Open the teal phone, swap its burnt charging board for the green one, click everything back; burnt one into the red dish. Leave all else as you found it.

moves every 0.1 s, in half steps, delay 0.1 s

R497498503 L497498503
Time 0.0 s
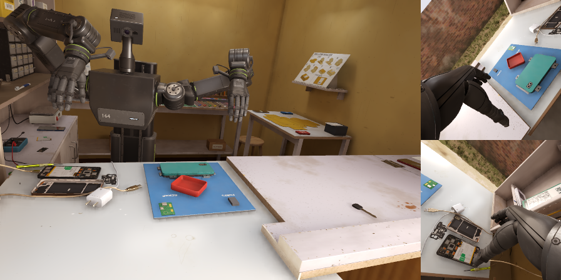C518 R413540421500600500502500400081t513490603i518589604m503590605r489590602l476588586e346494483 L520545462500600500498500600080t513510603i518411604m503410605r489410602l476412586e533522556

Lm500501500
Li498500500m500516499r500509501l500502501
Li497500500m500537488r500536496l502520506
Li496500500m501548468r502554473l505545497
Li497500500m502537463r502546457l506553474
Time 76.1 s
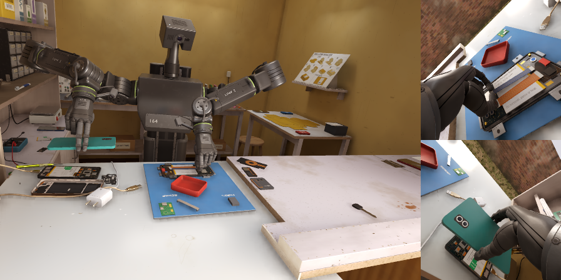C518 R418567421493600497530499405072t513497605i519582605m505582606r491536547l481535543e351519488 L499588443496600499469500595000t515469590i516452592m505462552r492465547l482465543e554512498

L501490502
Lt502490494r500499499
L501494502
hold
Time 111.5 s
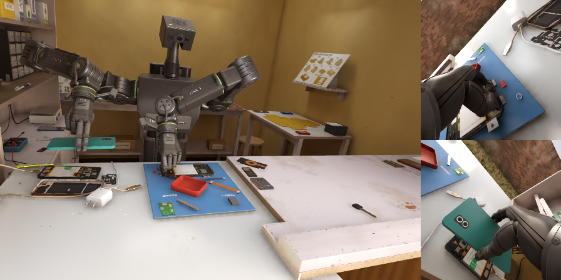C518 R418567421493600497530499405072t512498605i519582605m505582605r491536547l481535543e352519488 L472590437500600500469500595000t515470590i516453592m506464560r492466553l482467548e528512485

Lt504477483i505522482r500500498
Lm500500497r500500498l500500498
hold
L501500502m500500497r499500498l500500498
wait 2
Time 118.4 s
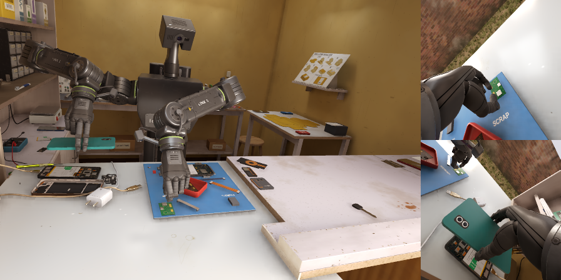C518 R418567421493600497530499405072t512497605i520582605m505582606r491536547l481535543e351519488 L482586391500600501468499595004t515473591i515448592m506463562r492466555l482467550e517529476

hold
hold
L501510502
L501518502
L501524502498502501500
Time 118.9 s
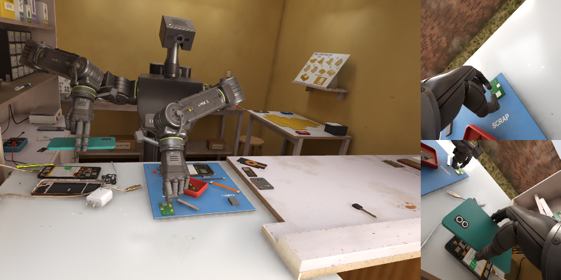C518 R418567421493600497530499405072t512497605i520582605m505582606r491536547l481535543e351519488 L481587391500600500468500595004t515473591i515448592m506463562r492466555l482467550e517530476

L501522502
L502516504
Rt503535498i499482501m500483499 L502510504
hold
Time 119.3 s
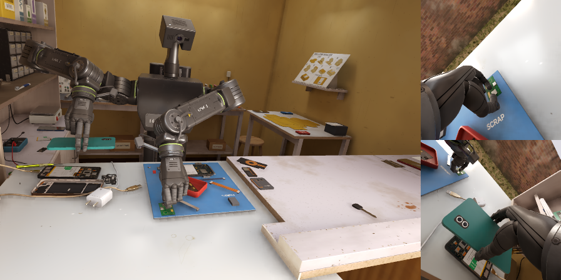C518 R418567421493600497530499405072t512497605i520582605m505582606r491536547l481535543e351519488 L481591391500600500469500595004t515473591i515448592m506463562r492466555l482467550e517531475

hold
Lt499498500i500503500
Lt499496500i500505501
hold
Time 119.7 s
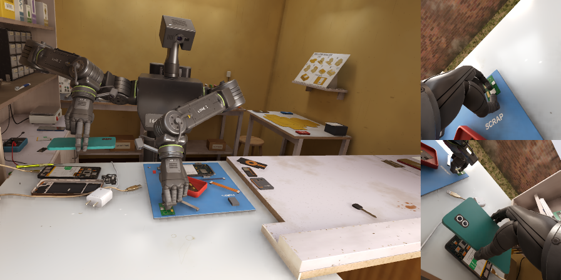C518 R418567421493600497530499405072t514498605i520582605m505582606r491536547l481535543e351519488 L481591391500600500469500595003t515472591i515449591m506463562r492466555l482467550e517532475

Lt500501500i501505500
Lt500500499i500501499
Lt501497497i501504497m500500499
Rt500534498m500483499 Lt501495497m500500498r500500498l501500498
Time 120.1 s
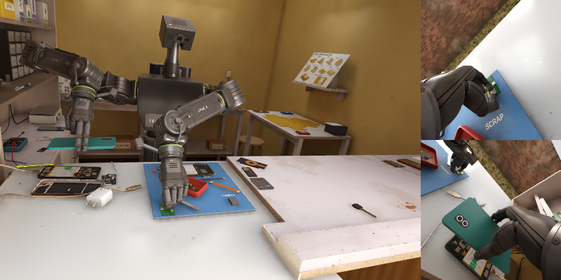C518 R418567421493600497530499405072t514498605i520582605m505582606r491536547l481535543e351519488 L481591391500600500469500595002t514472591i515452592m506463562r492466555l482467550e517532475

Lm500500497
Lr500500497
Lm500500497l500500498
Lt500494498i500505498r500500498
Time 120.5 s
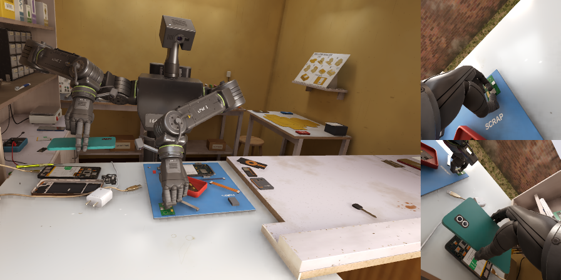C518 R418567421493600497530499405072t513498605i520582605m505582606r491536547l481535543e351519488 L481591391500600500469500595001t515471590i515452591m506463558r492466552l482467547e517532475

hold
Lt501493497i501506497m500500498r500500498l500499498
L500490511
L497474525t501492496i502508496m500500497r500500498e515486505
L496458552503500501500e535470511
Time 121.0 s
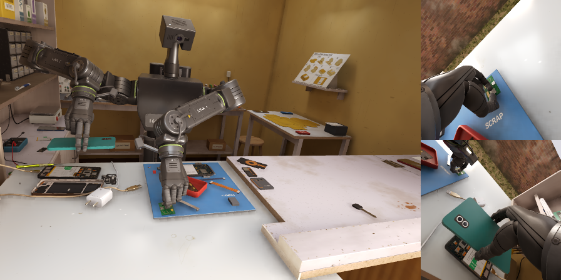C518 R418567421493600497530499405072t513498605i520582605m505582606r491536547l481535543e351519488 L481590392500600500469500595001t515471590i515452591m506463556r492466550l482466545e518530476

L490454584t501491496m500500498r500499498l500499498e551450522
L486460612
L484470628504500500500m500499498
L482482633
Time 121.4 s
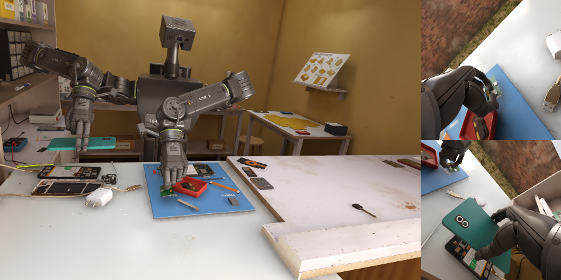C518 R418567421493600497530499405072t513498605i520582605m505582606r491536547l481535543e351519488 L479583408499600500469499595001t515471591i517452592m506463554r492465548l482465543e527521480

L481492634505502502500i500508495r499499499e533448532
L482502633505502502500e522450532
L483510631e515458526
L486520617506500500500e509476516
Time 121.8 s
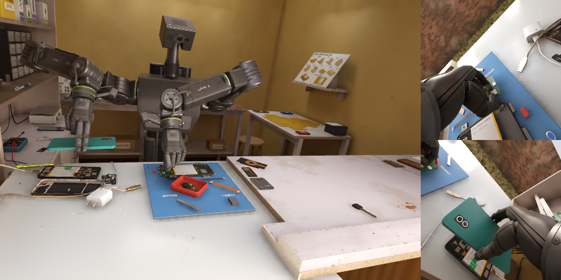C518 R418567421493600497530499405072t513498605i520582605m505582606r491536547l481535543e351519488 L475583430499600502470498595001t515471591i515452592m506462553r491464547l482465543e532513485

L490528591e504492505
L494528559504500500500e500502500
L498518531e499504498
hold
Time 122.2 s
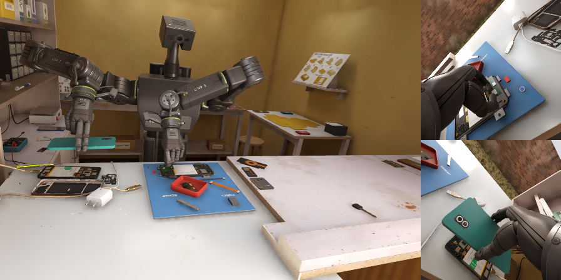C518 R418567421493600497530499405072t513498605i520582605m505582606r491536547l481535543e352519488 L474587441499600504470496595001t515471591i515452592m506462553r491464547l482465543e533512486

L500502506
hold
hold
L503508501500502500500
L502514499500504500500
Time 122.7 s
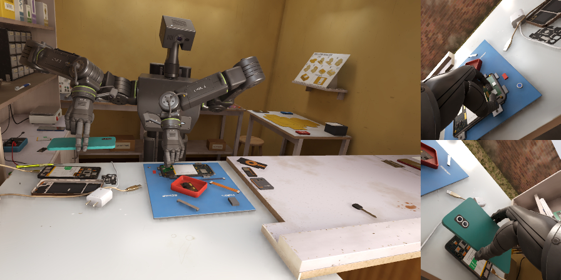C518 R418567421493600497530499405072t513498605i520582605m505582606r491536547l481535543e351519488 L473588442499600504470495595001t515471591i515452592m506462553r491464547l482465543e533512486

L502518499
L503518501
L503518501500502500500
L503520501
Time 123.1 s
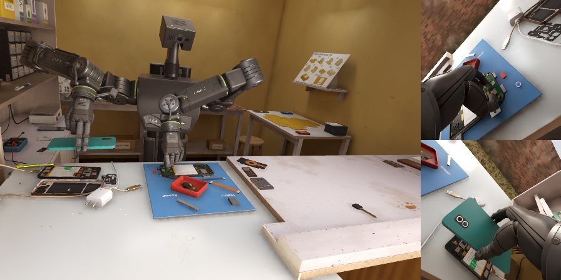C518 R418567421493600497530499405072t513498605i520582605m505582606r491536547l481535543e351519488 L473590441499600504472495596002t515471591i515452591m506462553r491464547l482465543e533513485

L503524501
L503528501
L503528501
hold
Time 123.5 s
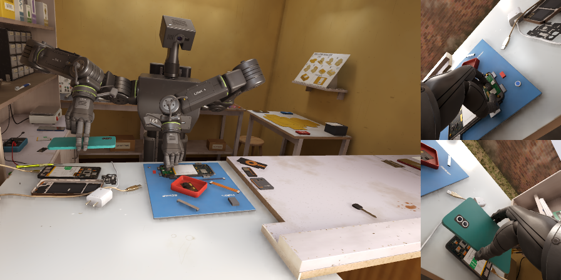C518 R418566422493600496530499405072t513498605i520582605m505582606r491536547l481535543e352519488 L474590441498600503472496596002t515472589i516452589m506462553r491464547l482465543e533514485

hold
hold
L501512502
L501500502t501492498i501506499
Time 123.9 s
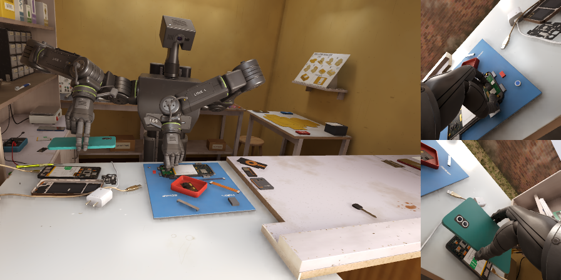C518 R418567422493600496530499405072t513498605i520582605m505582606r491536547l481535543e352519488 L474591441498600504472496596003t515472588i516452589m506462553r491464547l482465543e533514485

L501498502t500498500i500502500
Lt500501499i500499499
Lt500502499i500498499
L502500504
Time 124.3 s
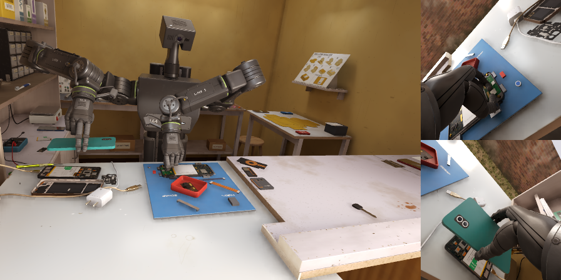C518 R418567421493600497530499405072t513498605i520582605m505582606r491536547l481535543e352519488 L474591441499600505472495596003t515473589i516452589m506462553r491464547l482465543e533514485

Lt500501500
Lt500499500
L503492503
L501484502i500499500
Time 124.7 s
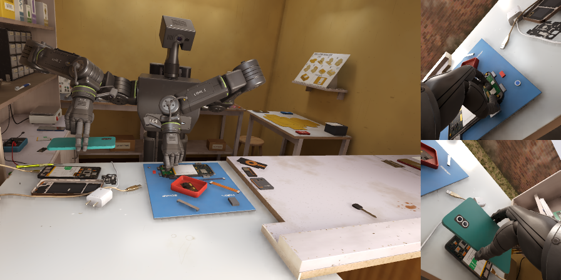C518 R418567421493600497530499405072t513498605i520582605m505582606r491536547l481535543e351519488 L474590441499600505472495596004t515473588i516451588m506462553r491464547l482465543e533514485

L497470499t500501501i499497502m500501504r500501504l500500502e497482508
L490458491498500501500t500501502m500500505r500501503l500501503
L475458478496500500500m500500505r500502504l501502505
L464470465493500499500i500499501m499500505r500501504
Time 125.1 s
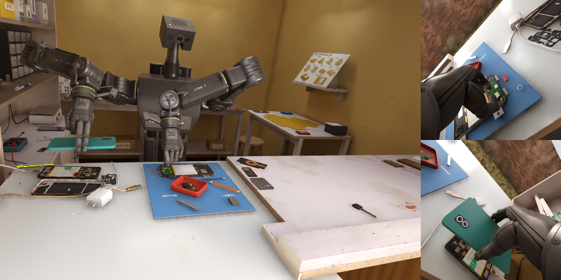C518 R418567421493600497530499405072t513498605i520582605m505582606r491536547l481535543e351519488 L472585440499600504472496596006t515474590i515448590m506462557r491466551l482466546e532511486

L464494465493502499500i500499501m499500504l500500502
Rt502535498i498482501m500483498 L471516473493502499500m500501504r500499503l500500501
L486520487r500500502l500500501
L494512496r500500502
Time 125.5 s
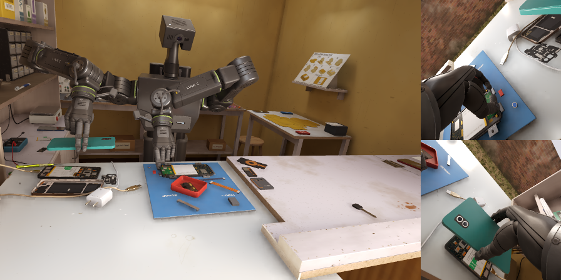C518 R418567421493600497530499405072t513498605i519582605m505582606r491536547l481535543e352519488 L467585434500600501473499596006t515474590i515447591m505463562r491466554l482467548e526513484

Lm500500501l500500501
Ll500500501
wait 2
L498508501
L497518499
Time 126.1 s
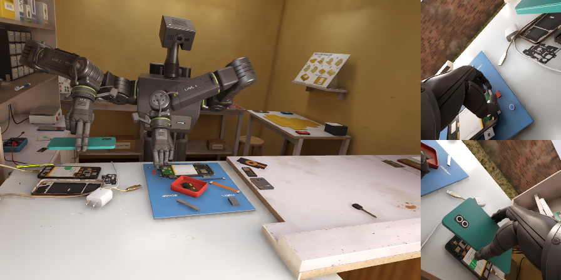C518 R418567421493600497530499405072t513498605i519582605m505582606r491536547l481535543e351519488 L466586434500600500473500596006t515474590i515447591m505464562r491466556l482467550e526513483

L497522499
L498522501
L500516500
Rt500535498 L501512502
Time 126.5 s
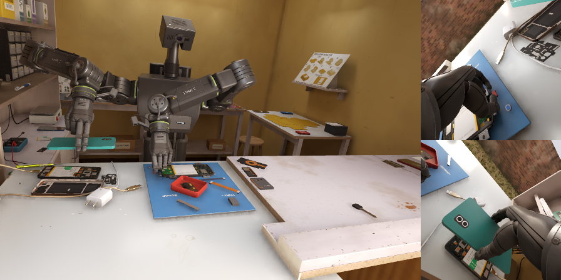C518 R418567421493600497530499405072t513498605i519582605m505582606r491536547l481535543e351519488 L465590434500600500473500596006t515474590i515447591m505464562r491466556l482467550e525515482

hold
hold
hold
Lt500498500i500502500
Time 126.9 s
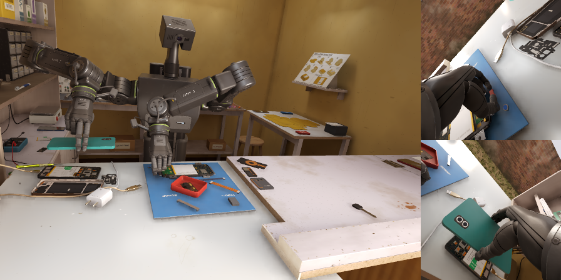C518 R418567421493600497530499405072t512498605i519582605m505582606r491536547l481535543e351519488 L465591434500600500473500596006t515474590i515447591m505464562r491466556l482467550e524516482

Lt500496500i500505500
hold
Lt500499500i500503500
Lt500499499i500502499
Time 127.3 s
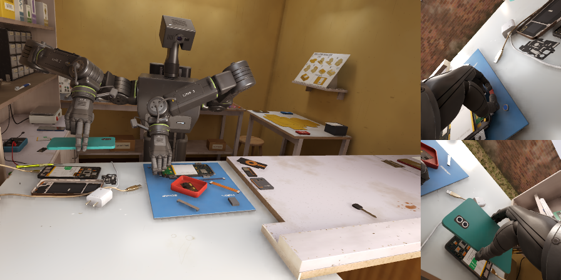C518 R418567421493600497530499405072t512498605i519582605m505582606r491536547l481535543e351519488 L465591434500600500473500596003t515472591i515449592m505464562r491466556l482467550e525516482

Lt501497498i501503498m500500498r500500498l501500498
Lm500500497
Lt501495498i501504498r500500497
Lm500500497l500500498
Lt500495498i500505498m500500497r500500498l500500498
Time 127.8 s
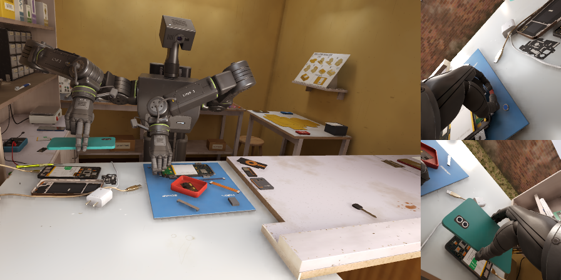C518 R418567421493600497530499405072t512498605i519582605m505582606r491536547l481535543e351519488 L465591434500600500473500596003t515473590i515450592m505463559r492466553l482467548e525516482

Lt500494498r500500498
Li501506497m500500497r500500498l500500498
hold
L503490503m500500497r500500498l500499498e497492503
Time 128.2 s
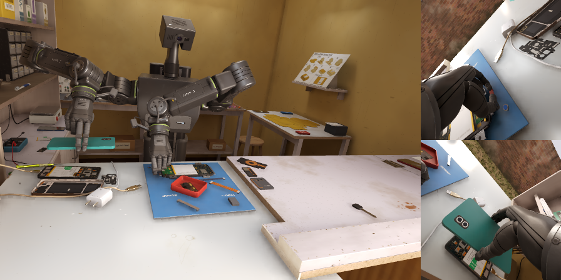C518 R418567421493600497530499405072t512498605i519582605m505582606r491536547l481535543e351519488 L465591434500600500473500596003t515472590i515450592m505463556r492466551l482467545e525516482

Rt502535498i500482501m500483499 L504472505e502482510
L515458509500498500500t501494497r500499498
L531454517500494500500m500499499r500499498l500499499
L540472522500492500500
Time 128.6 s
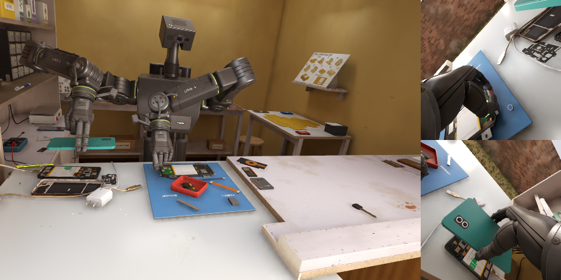C518 R418567421493600497530499405072t512498605i520582605m505582606r491536547l481535543e352519488 L467586435500600500472500596003t515472591i515450592m506463554r492466549l482466544e527512484

L534502518500492500500
L521520513
hold
L504510505
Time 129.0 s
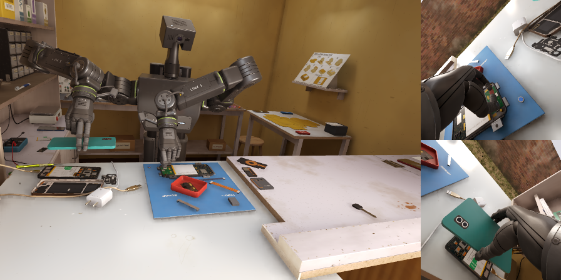C518 R418567421493600497530499405072t512498605i520582605m506582606r491536547l481535543e352519488 L472587437500600500469500595004t515473591i515450592m505462553r492466548l482465543e530512485

hold
Rt503535498
hold
L503500501t500492496i501507496r500499499
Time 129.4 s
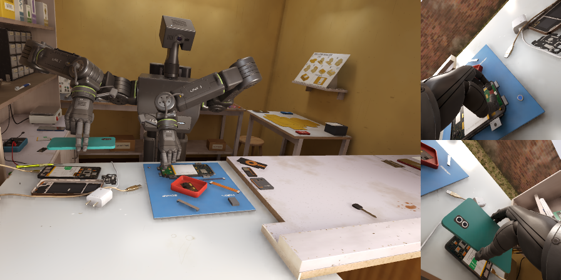C518 R418567421493600497530499405072t513498605i520582605m506582606r491536547l481535543e351519488 L472587437500600500468500595004t515473591i515450592m505462553r492466548l482465543e530512485

L502506499500502500500t501487493i502512493r500499500
L500514500500504500500t502483490i503515490
L501516502r500499500
L501516502i503516490
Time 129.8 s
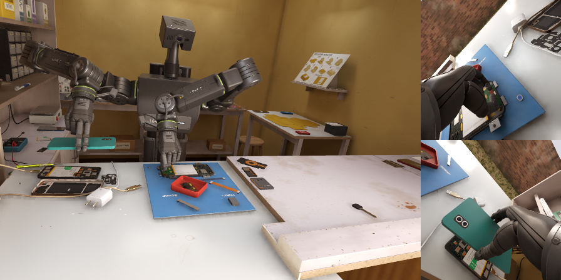C518 R418567421493600497530499405072t513498605i520582605m506582606r491536547l481535543e351519488 L472589436500600500470500595003t515472590i516450592m505462553r492465548l482465543e530513484

L502516504t502483490r500499499
L502520504i502516491m500500499
L501516502500500500500
hold
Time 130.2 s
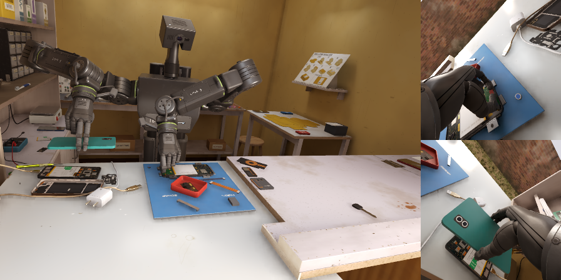C518 R418567422493600497530499405072t513498605i520582605m506582606r491536547l481535543e352519488 L472590437500600500470500595004t514472589i516449591m506462553r492464547l482465543e530514484

hold
L503518503e492502497
L503520503e494504496
hold
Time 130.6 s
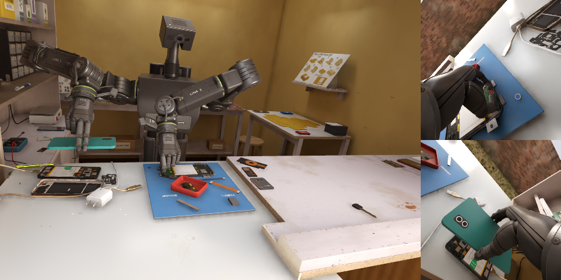C518 R418567422493600497530499405072t513498605i520582605m506582606r491536547l481535543e352519488 L472590437500600499470501595004t514472589i516450591m506462552r492464547l482465543e529514484

hold
hold
L503522503
L503524503
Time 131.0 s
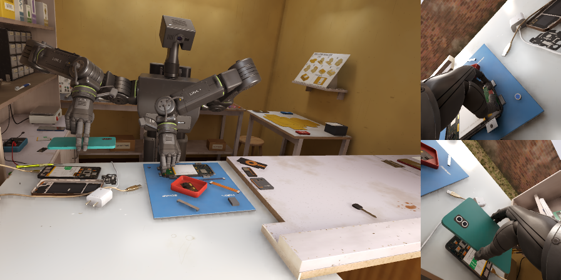C518 R418567422493600497530499405072t513498605i520582605m506582606r491536547l481535543e352519488 L472590436500600499470501595004t514473589i516450591m506462552r492464547l482465543e529514484

hold
hold
hold
L503526503
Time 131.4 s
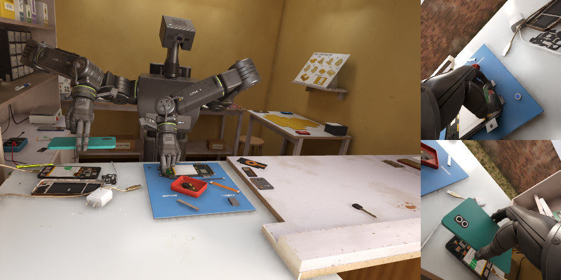C518 R418567422493600496530499405072t513498605i520582605m506582606r491536547l481535543e352519488 L472590436500600499470501595004t514473589i516450591m506462552r492464547l482465543e529514484

L503528503
hold
hold
hold
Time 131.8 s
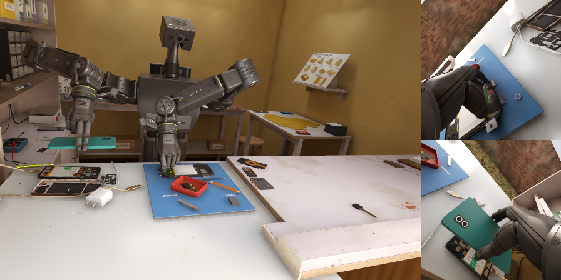C518 R418566422493600496530499405072t513498605i520582605m506582606r491536547l481535543e352519488 L472590437500600499470501595004t514473588i516449591m506462552r492464547l482465543e529514484

L503512503
L503500503
L503498503
Lt502487495i502512494
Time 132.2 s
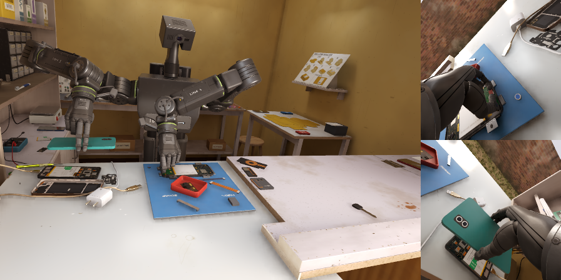C518 R418567421493600497530499405072t513498605i520582605m506582606r491536547l481535543e352519488 L472590436500600500470500595004t514473589i516450591m506462552r492464547l482465543e530514484

Lt500495498i500504498
Lt500501499i499499499
Lt500502499i495498499
Lt500503500i498498500
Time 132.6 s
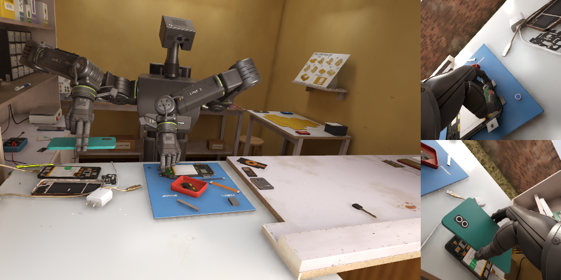C518 R418567421493600497530499405072t513498605i520582605m506582606r491536547l481535543e352519488 L472590437500600500470500595004t514473589i517449591m506462552r492464547l482465543e530514484

Lt500502500
Lt500501500
hold
hold
